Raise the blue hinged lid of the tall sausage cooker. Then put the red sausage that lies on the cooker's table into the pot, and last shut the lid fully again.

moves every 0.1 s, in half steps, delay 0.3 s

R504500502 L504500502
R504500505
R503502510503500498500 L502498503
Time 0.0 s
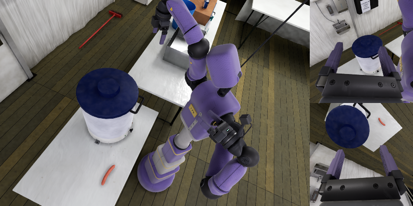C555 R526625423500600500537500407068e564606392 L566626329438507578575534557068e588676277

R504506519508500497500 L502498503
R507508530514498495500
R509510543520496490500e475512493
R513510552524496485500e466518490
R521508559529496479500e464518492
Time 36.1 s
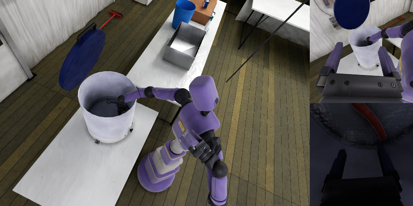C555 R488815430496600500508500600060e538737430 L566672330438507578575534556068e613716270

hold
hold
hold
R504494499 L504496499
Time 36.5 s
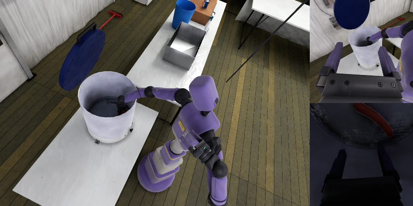C555 R488815429496600500508500600060e537737430 L566672330438507578575534556068e613716270

R504486499e498490494 L504488499e500488500
R504474499e500480490 L504476499e503476500
R504460499e502472489 L504464499e501464502
R504452499e504464495 L504454499e500454500
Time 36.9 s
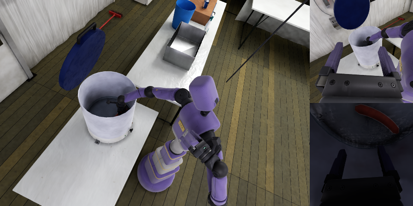C555 R488814429496600500508500600060e538736430 L566672330438507578575534556068e613716270

R506444501e505458506 L503446500e502446499
R506446501e504460505 L503448500e500448500
R504452499e501462494 L504454499e498456501
R505454496e500462493 L504456499e500458500
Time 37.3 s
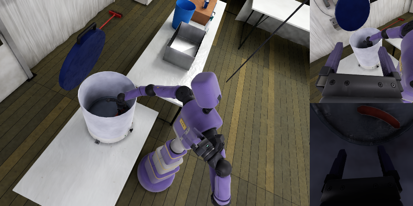C555 R488807429496600500508500600060e538730430 L566664329438507578575534556068e614708270

R503454498e500462493 L504456499e500458500
R504456499e500464493 L504458499e498460501
R506458501e499464491 L503460500e498462501
R504456499e499462491 L503458500e500458500
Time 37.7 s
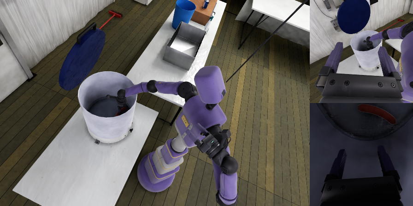C555 R488796429496600500508500600060e539721431 L566653330438507578575534556068e614697270

R504454499e497462492 L504456499e500458500
R504454499e498460494 L504456499e498458501
R504458499e499462491 L504458499e498460501
R504460499e497466490 L504460499e500462500
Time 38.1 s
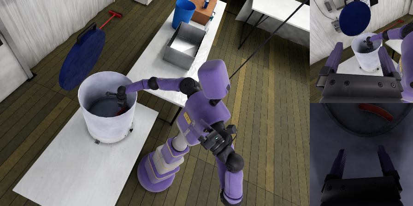C555 R488787429496600500508500600060e540713431 L566644330438507578575534556068e615687270

R504464499e497468485 L504468499e498468501
R504474499e495472479 L506478501e498480501
Re495486484
R504494499 L504498499
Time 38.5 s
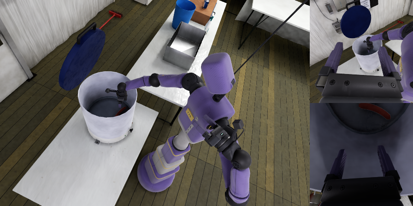C555 R488778429497600500508500600060e540704430 L566635329438507578575534556068e615678270

hold
hold
hold
hold
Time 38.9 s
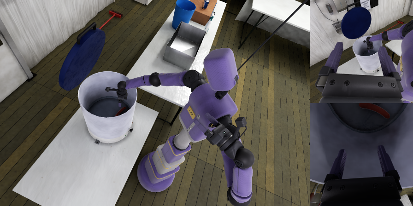C555 R488775429496600500508500600060e540701428 L566632329438507578575534556068e615676270

R496480498501506504500
R485462493500514510500
R475444489497520517500
R466432488494524522500
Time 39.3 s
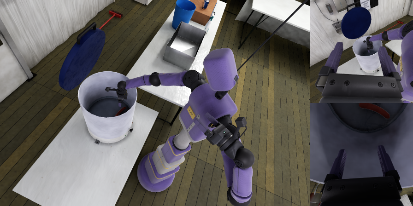C555 R488775429496600500508500600060e540701428 L566632330438507578575534556068e615676270

R463426490492528523500
R461424491492528523497
R460422489489526523500
R460420489488526524495
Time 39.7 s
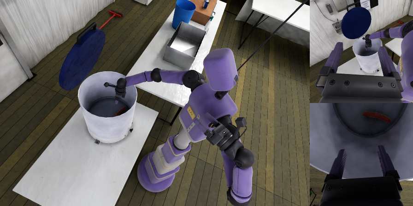C555 R482764427485599500522504598060e542698435 L566632330438507578575534556068e615676270

R462420493485526523500 L504498499
R463420497485524523496
R463418497485524523500
R462416498484524522496 L504500499
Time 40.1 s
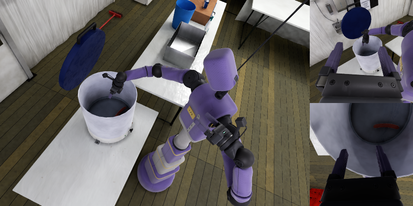C555 R473747425468595497540516590053e542693440 L566632330438507578575534556068e615676270

R464418502482522523500
R464416504482522523496
R465412506482522523500
R468412506482522523496
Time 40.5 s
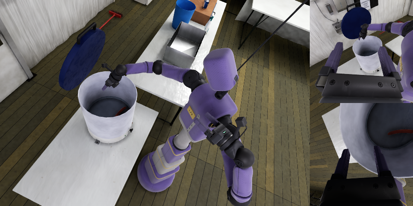C555 R464729425451587494552534579045e542689442 L566632330438507578575534556068e615675270

R473414510482522523500
R478414514482522523496
R483416515480522524500
R489418515479524523500
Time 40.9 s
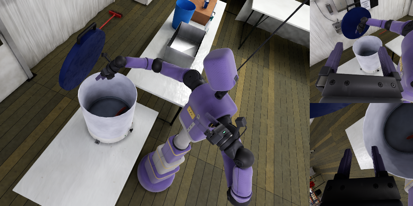C555 R455710426436577492556553563037e540685442 L566632330438507578575534556068e615675270

R494420519481524521500
R498420521483522520500
R504420522482524523500
R509422523482524523500
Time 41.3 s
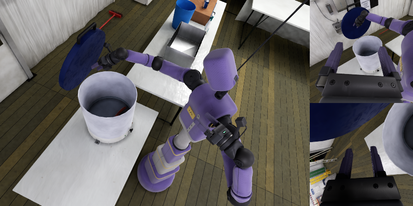C555 R450692430423564494555571544033e539681442 L566632330438507578575534556068e615675270

R516424525482524523500
R520424530483524520500
R520426530484524522500
R518426531484524522500
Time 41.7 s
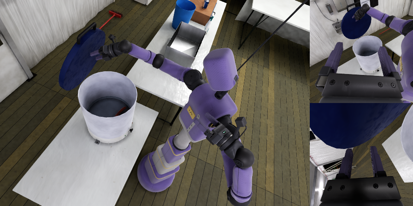C555 R450675435413550501549584524033e540678444 L566632330438507578575534556068e615675270

R512428533483522525500
R499434536485522523500
R467454536487518519500
R438476533491512514500
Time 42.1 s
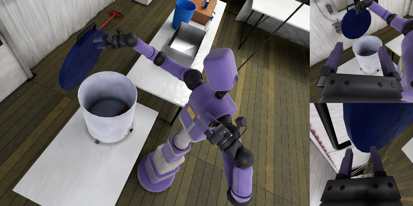C555 R453659442408536512537593505033e541676446 L566632330438507578575534556068e615675270

R432496522
R442508515
R461508508
R481504504
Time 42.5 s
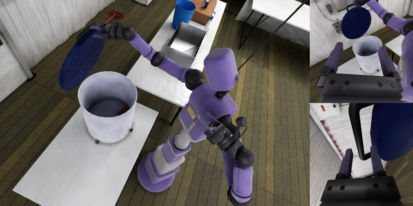C555 R446649450405524521523597491033e535672439 L566632330438507578575534556068e615675270

hold
R506500498
hold
R505500496
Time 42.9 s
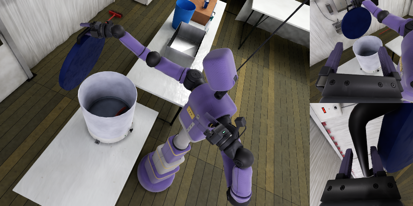C555 R435650453405524522522597490033e530664431 L565632330438507578575534556068e615675270

hold
R505500496500500500467
hold
hold
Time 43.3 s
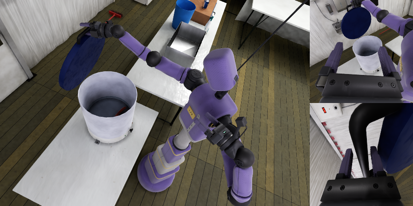C555 R435650453405524522522597491033e529664430 L566632330438507578575534556068e615675270

hold
hold
R510492497501500502500
R515492497
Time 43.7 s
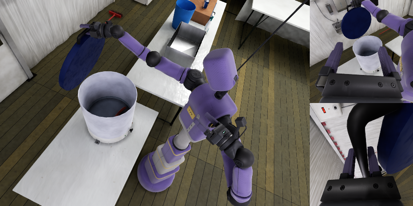C555 R435651453406525522523597491017e529664430 L565632330438507578575534556068e615675270

R530498490498502494500
R549506482495502484500
R576516472491504474500
R593526464491506467500
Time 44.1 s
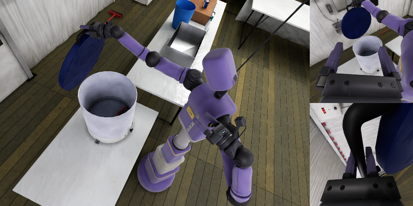C555 R434651453405524522522597490016e530665431 L565632330438507578575534556068e615675270

R601534461491506464500
R602540460490504463500
R602546460490504463500
R601552461491506464500
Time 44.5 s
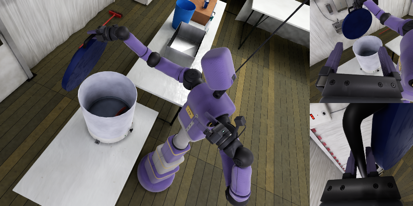C555 R446656448412541523538591483016e534672438 L565632330438507578575534556068e615676270

R599556463494506465500
R596562465494506465500e523512521
R591568466495504469500e534496532
R590574467496504471500e542476541
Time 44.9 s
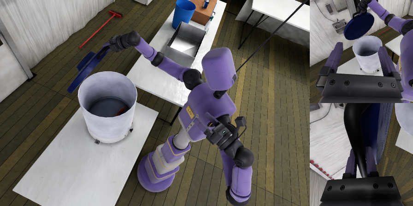C555 R467667440426564523559577474016e540676444 L565632330438507578575534556068e615676270

R584578469497504472500e548462542
R579582472497504475500
R573586474499504478500
R568590475501504482500
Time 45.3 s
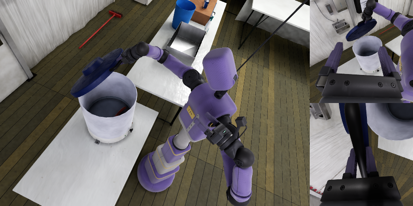C555 R486681432443579523572562469016e548674453 L566632330438507578575534556068e615676270

R563592478499504486500
R557594480502502489500
R551596482504502492500
R548596485504502495500
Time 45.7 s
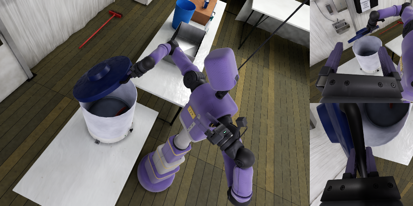C555 R501700426456586525579550466016e557663458 L566632330438507578575534556068e615675270

R542600487504502499500
R536600488507504502500
R530600490508504507500
R525602494508502511500
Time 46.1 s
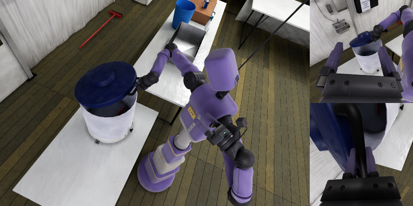C555 R512721422461588528581547466016e555669458 L566632329438507578575534556068e615675270

R519602496509502513500
R515598497511504515500
R510580500509502516500
R507558500507502512500
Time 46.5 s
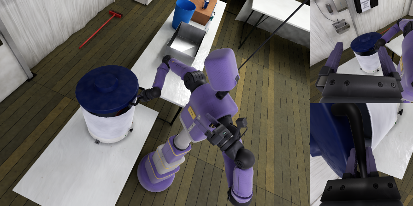C555 R518744419456583534577554467016e558690454 L566632329438507578575534556068e615675270

R506538501504500509500
R506524501502500506500
R506512501
R506504501500500500516
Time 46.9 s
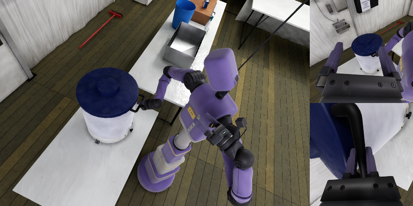C555 R520762419448575541570565471016e563704447 L565632329438507578575534556068e615675270

hold
hold
R500498500
R499496498
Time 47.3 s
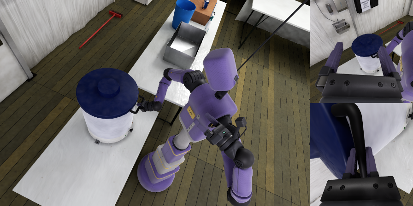C555 R520765419446573541568567471018e564705446 L565632329438507578575534556068e615675270

R506486495
R515474489
R531458482
R542446477501500502536
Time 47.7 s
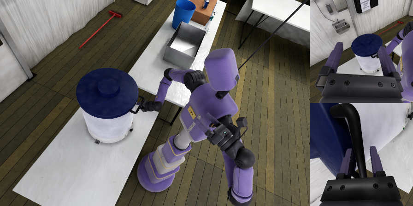C555 R521765419446573541568567471032e564706446 L566632329438507578575534556068e615675270

R543452484
R535464494
R520480500
hold
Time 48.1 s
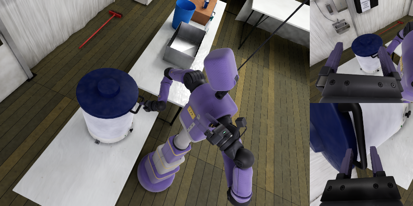C555 R526757414445573541568567471034e565705447 L566632329438507578575534556068e615675270

hold
hold
hold
hold
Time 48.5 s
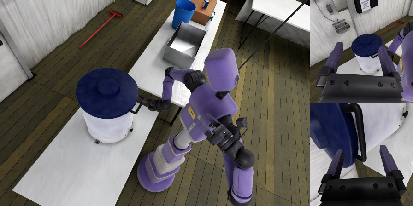C555 R531752413445573542568568472068e565705448 L566632329438507578575534556068e615675270

hold
hold
R502500503
R500502503
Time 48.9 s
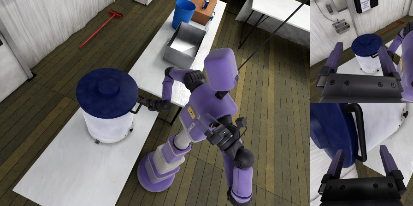C555 R531752413445573542568568472068e565705448 L566632329438507578575534556068e615675270

hold
hold
hold
R504498502
